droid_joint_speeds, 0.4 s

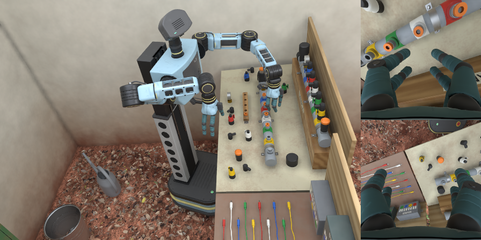R joints 8 128 10 121 -48 86 119, 351 -319 389, 0 0 -100, 0 100 0, 112, tips 19 -66 131, 19 66 131, -19 66 131, -19 -66 131. L joints 82 27 -89 83 -95 82 137, 523 83 161, 2 -7 -100, 15 99 -6, 35, tips 19 25 131, 19 -26 131, -19 -25 131, -19 25 131. Torso joints 731. Base. Camera 828 -1234 1380, -43 61 -67, 89 41 -20

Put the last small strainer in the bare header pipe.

[0.00, 0.00, 0.00, 0.00, 0.00, 0.00, 0.00, 0.00, 0.000, 0.000, 0.000, 0.000, 0.000, 0.000, 0.000, 0.000, 0.000, 0.000, 0.000, 0.000, 0.14, 0.62, 0.02, 0.23, 0.12, 0.15, -0.39, 0.69, 0.000, 0.000, 0.000, 0.000, 0.000, 0.000, 0.000, 0.000, 0.000, 0.000, 0.000, 0.000, 0.000, 0.000, 0.000, 0.000]
